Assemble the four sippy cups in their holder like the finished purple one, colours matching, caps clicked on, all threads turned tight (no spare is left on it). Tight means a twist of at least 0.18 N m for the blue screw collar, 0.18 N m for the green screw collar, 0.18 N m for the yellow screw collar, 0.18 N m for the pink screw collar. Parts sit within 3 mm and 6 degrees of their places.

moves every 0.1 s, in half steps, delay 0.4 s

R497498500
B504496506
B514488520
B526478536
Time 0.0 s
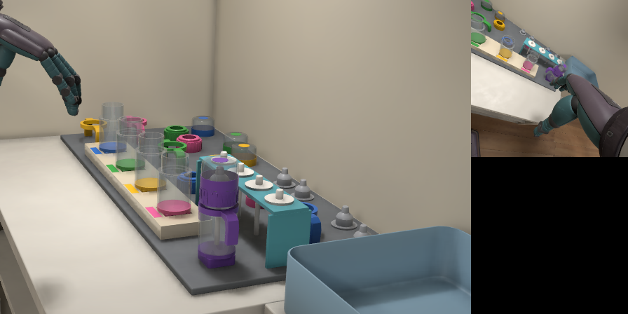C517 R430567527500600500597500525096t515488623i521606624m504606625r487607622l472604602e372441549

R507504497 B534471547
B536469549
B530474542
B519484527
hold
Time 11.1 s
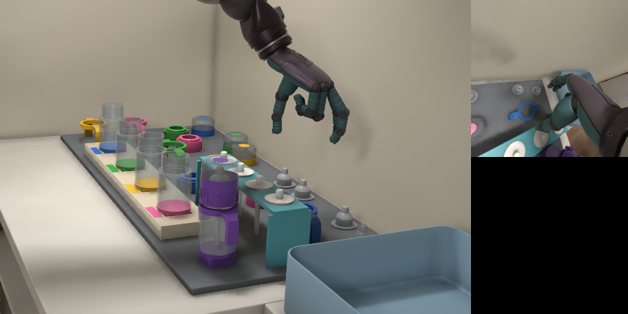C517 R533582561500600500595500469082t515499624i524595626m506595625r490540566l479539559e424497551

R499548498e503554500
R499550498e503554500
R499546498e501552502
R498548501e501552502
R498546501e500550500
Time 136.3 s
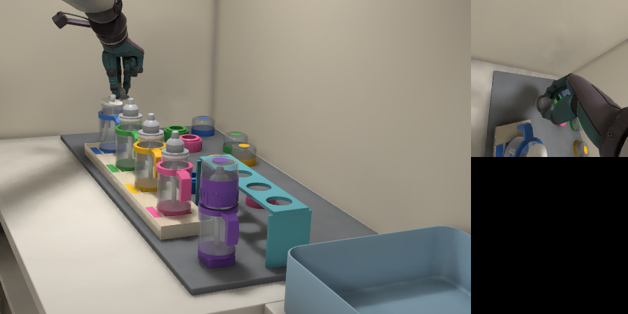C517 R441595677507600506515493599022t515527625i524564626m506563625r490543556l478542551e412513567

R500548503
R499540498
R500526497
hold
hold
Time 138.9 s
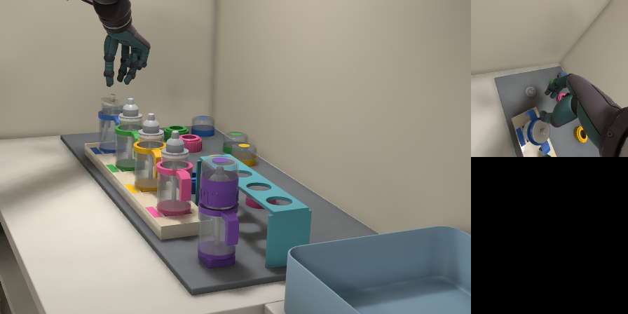C517 R441583662485599503543504590038t515521624i524573625m506573625r490541565l478539559e404505557

hold
hold
R499512498
R499524498
R497530497
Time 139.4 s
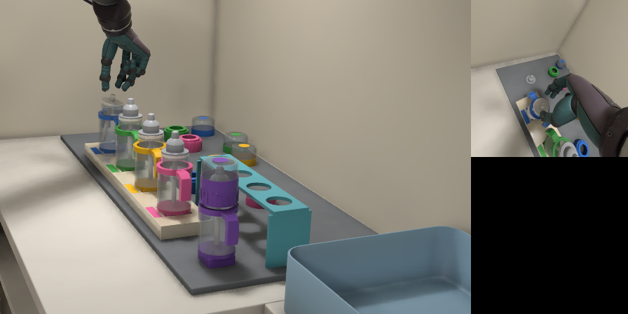C517 R442584650478598501550510586038t515521624i524573625m506573625r490540566l478540560e401503551

R497524497e514510499
R496514498e510508497
R499506498e506506498
hold
hold
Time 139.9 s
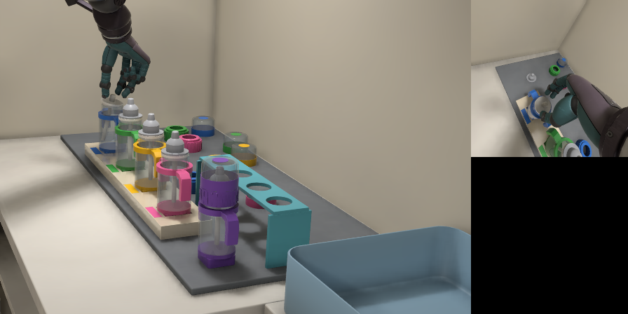C517 R442588650478598501549510586038t515521624i524573625m506573625r490540566l478540560e402503552

hold
Rt500505500i500495500m500495500
hold
Ri500495500m500495500
Rt500504500i500494500m500495500
Rt500504500i500495500m500499500
Ri500494500
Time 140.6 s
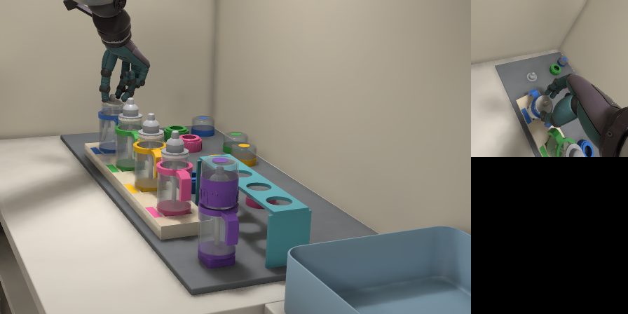C517 R441590650479598501549510586036t515521624i524572625m506573625r490540566l478540560e403504551

Rt500504500i500499500m500501500
Rt500504500m500501500
Rt499504500
Rt499504500
Rt500504500
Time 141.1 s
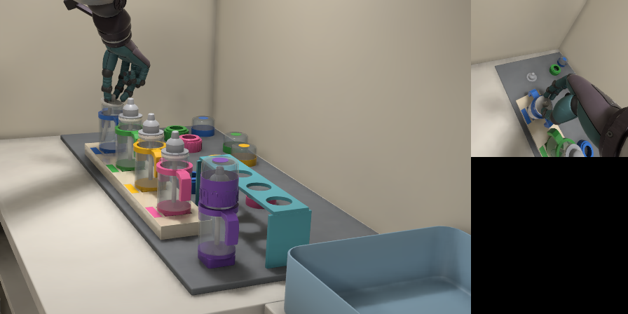C517 R442590651479598501549510586024t515528624i524565626m506568626r490540566l478540560e403504551

Rt500505500
Rt500503499i499495499m500497499
Rt501507497i499494498m500495498r500501498l501500498
R500496500t501508497r500500497
R500488500t501510497i499495499m500496499r500500497l501500497
R497482500501500492500t501510497m500497499r500500497
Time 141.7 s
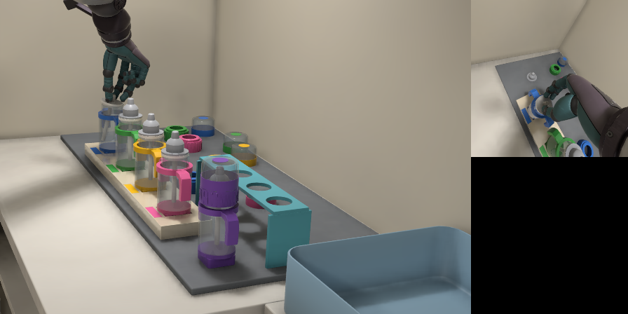C517 R441590650478598501549510586019t515533625i524565626m506569626r490540566l478540560e403504551

R494484499501500479500m500498500r500500497l501500498
R492488499499500470500t500504499i500496499r500500497l501500498
R489490499498500468500t500499501i500496499m500501501r500500497l500500498
R492492499497500474500t501498501i500497499l500500498
Rt501500500i499497499r500501499l500501499
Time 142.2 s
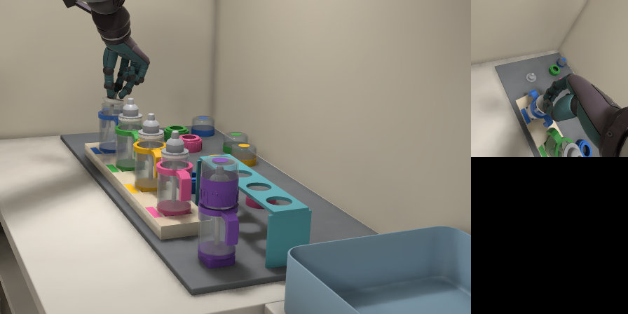C517 R442588650481598501550509586007t515539623i523560625m506563623r490540562l479540556e402504551

Rt501502499r500502499l500501499
R500498497502500499500t501503499
Rr499501500
hold
Rl500500501
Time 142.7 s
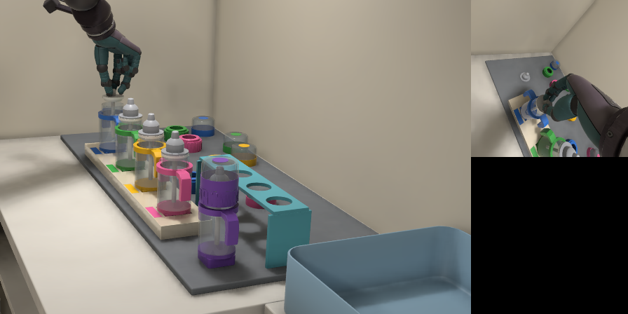C517 R441587651500600500550500586009t515537624i523559625m506563624r490540559l479540554e392497555

R497500497503500497500
R495502494509500492500
R495502491514500492500
R494502489515500490500
R498506491512500493500
R498512494
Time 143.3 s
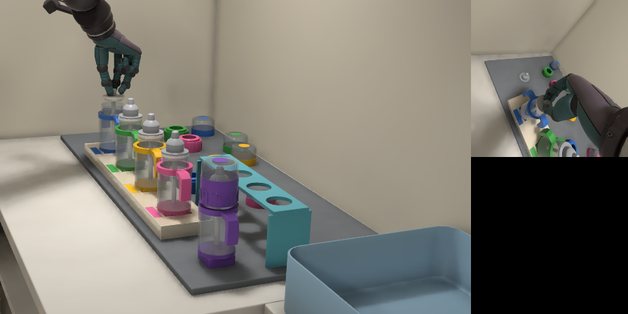C517 R441587651500600501551499586009t515537623i523559625m506563624r490542559l478541554e391497554

R500516497
R499514498
hold
R497502497t502503500
Rm500499500
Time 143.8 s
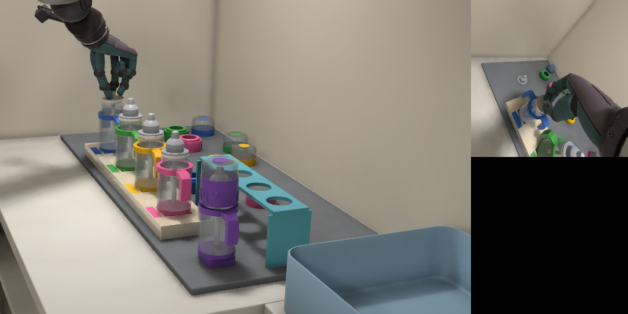C517 R441588649506599510550488586009t515537623i523559625m506563624r490542559l478541554e389496552

Rt502504499l501500499
Rt502504499i500497499r500500499
Rt502505498i500496499m500499500r500501498l500500498
Rt501503500i500498500r500500499l500500499
R500502500500498500500t500499500i499500500m500501500r500500501l500500501
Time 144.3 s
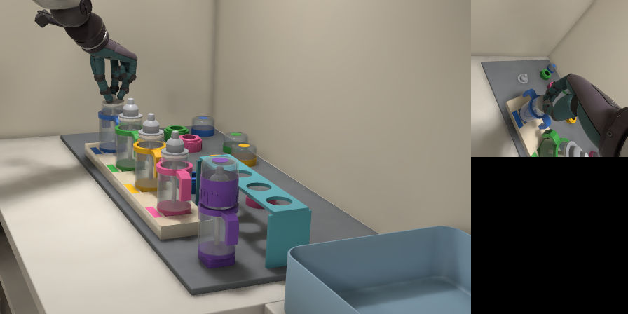C517 R440590649506599510550488586008t516538624i523559625m506563624r490542559l478541554e389496553

Rt500497500i499503500m500503500
Rt500495500i500505500m500505500
R499490498t500486500i500512500m500511500r500500502l500500502
R497468500500502500500t500475501i501517501m500516501r500498503l501498503
R498452514t500477500i500515500m500511501r500499505l501499504
R497452541498502501500t500488500r500499504l501499503
R498470574495500504500t499498500m500501500r500500502
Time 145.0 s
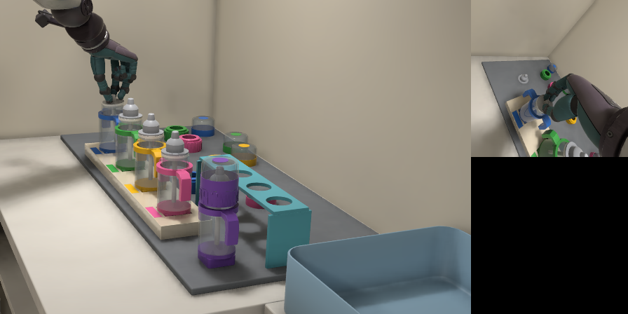C517 R441590650506599510549488586012t516536623i523561625m506565624r490542559l478541554e390497553

R499494601493500503500i500501500r500500502l500500502
R499518614493500503500
R499538617494500502500t500501500
R497558605494500502500
R499578588494500502500
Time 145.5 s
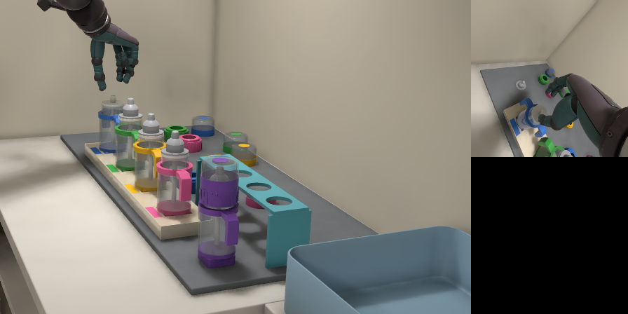C517 R440582656505599509550490586051t515513624i523578625m506578625r490540564l479539558e389496556

R499592565497500503500e537556581
R500598541497500503500e531550565
R499586521497500503500e523540548
R499566508e513530536
R498542501e508520522
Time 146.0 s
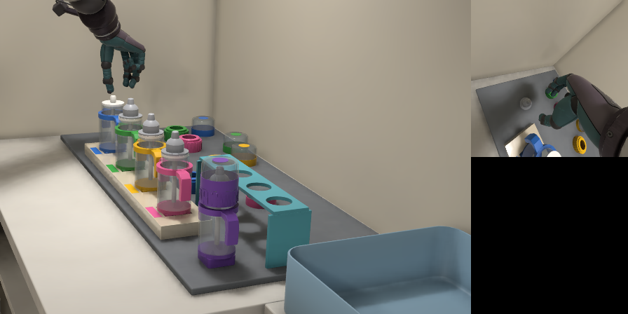C517 R440592681502600503550497586049t515514624i523579625m506579625r490540566l478539560e398506578

R499520498e503510510
R499506498500500500500e502504506
Re503502503
hold
hold
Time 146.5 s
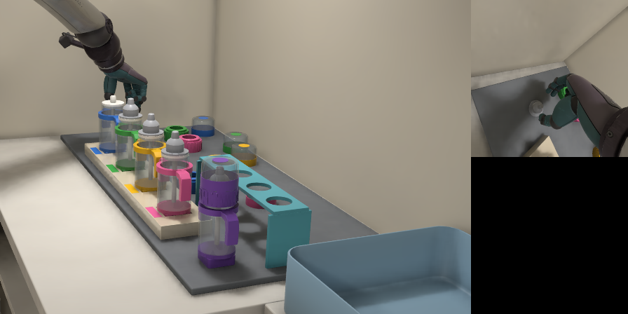C517 R440610687500600500550500586049t515514624i523579625m506579625r490540566l478539560e403514589

R499520496t500505500i500495500m500495500
R499544496
R499556496t500505500
R499548498t500504500i500496500m500495500
R499528498t500504500i500496500m500495500
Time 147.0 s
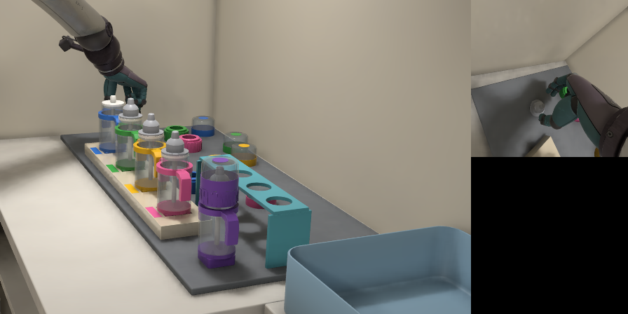C517 R440611687500600500550500586049t515515624i523579625m506579625r490540566l478539560e403515589

R499512496i500496500
Rt500504500i500496500m500495500
Rt500504500i500496500m500495500
Rt500504500i500496500
R499494498t500504500i500496500m500495500
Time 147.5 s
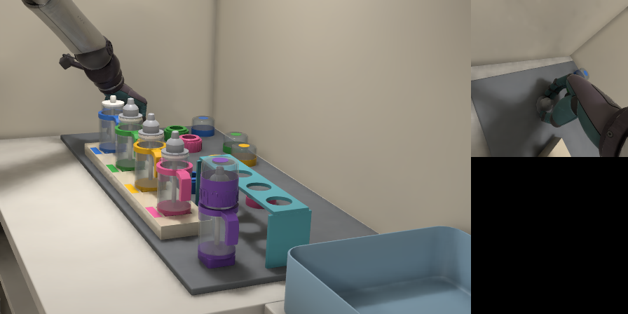C517 R440621687500600500551500586034t515521624i523571625m506570625r490540566l478539560e404518593

R499474498500498500500t500501500i500496500m500495500
R500448497500494500500t500499500i500496500m500501500
R501414492500486500500i500496500m500501500
R499392483500480500500t500502499i501500500m500499499
R499382467500478500500t500507499i500499500m500495499l501500499
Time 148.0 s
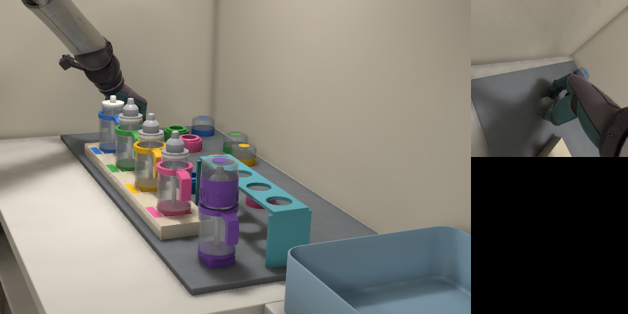C517 R440621686500600500550500586025t515525625i523566625m506565626r490540566l478539560e404518593

R498382453500476500500t501510498i499498499r500500497l501500497e517476409
R499392432500476500500i499496499m500495499
R501406412501474502500t501510498m500494498r500500497
R502426393501474502500t501510498i499495499r500500497l501500498
R500444385500474500500t501512497i499495498m499493497l501501498
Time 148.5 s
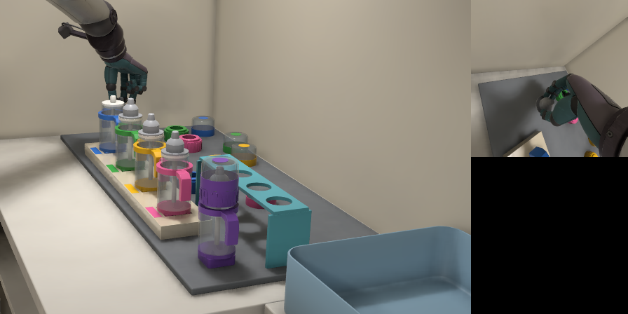C517 R440601683500600500540500592024t515525624i524564626m506564625r490540566l479539559e406513582

R501462389498478501500r500500497l501500498
R501478402498482501500r500500497l500500498
R501502430500486503500m500494498l500500498
R499518457
R499520483t500511498r500501498l500501498
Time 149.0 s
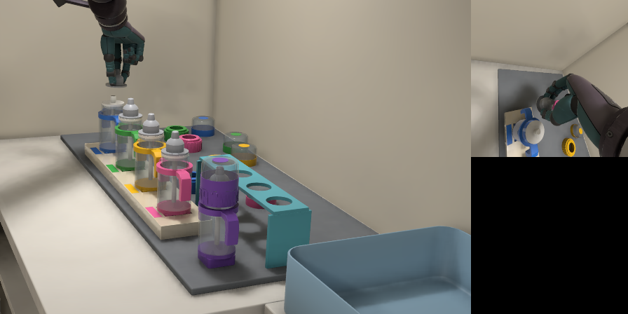C517 R441582662501600500521499598022t516526624i523563625m506563625r490540561l479540555e407507557

R498512494498498501500
hold
Rr500501499l500501499
hold
hold
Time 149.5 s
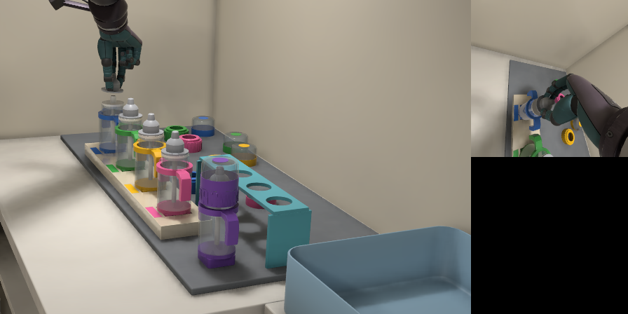C517 R441584650500600500513500599022t516526624i523563625m506563625r490541558l479540553e407508544

R500502497r499501499
R500506497502500499500
R499516498
R499524498
R499526498
R499520498
R499512498
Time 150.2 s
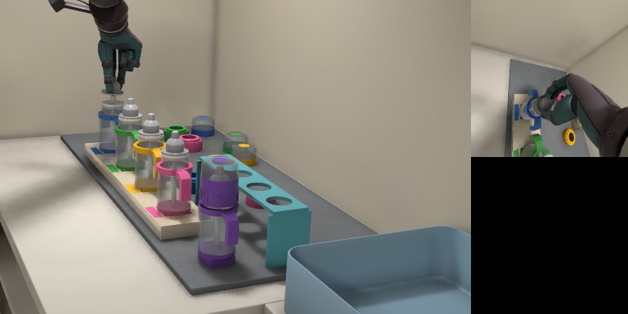C517 R441585650500600500512500599022t515526624i523563625m506563625r490542556l478542551e408508544

R499504498
hold
hold
Rt499511497r500501499
Rt499506499i500498500m500497499r500501500
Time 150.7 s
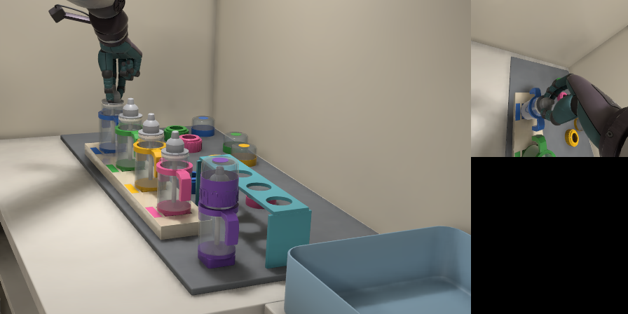C517 R441589651500600500512500599022t515526625i523563625m506563625r490542556l478542551e409509545

R499498498500498500500t501500500i500500501m500499500r500499500
Rt501498500i500502500m500502500r500499500
Rt500496500i500504500m500504500
R499486498t500491500i500511500m500513500r500499502l500499501
R499462498500502500500t500479499i500523500m500524499r500499506l500499503
R500440500t500477500i500526500m500526500e485488494
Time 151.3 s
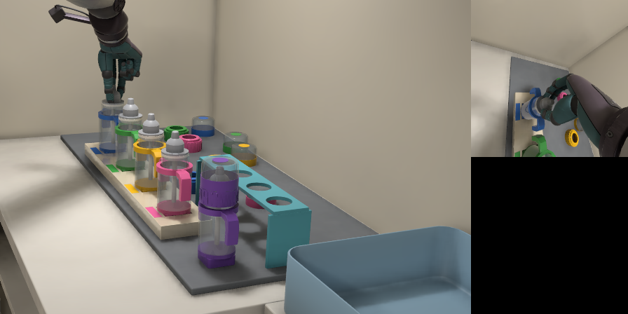C517 R441589651500600500512500599024t515525625i524564626m506564626r490542556l478542551e409509545

R501430504t500483500l501498506e488490497
R515444522r500500502l501500503
R530474547r500500502l500500503
R546506573r500500502l500500502
R555528591t500501500r500500502l500499503
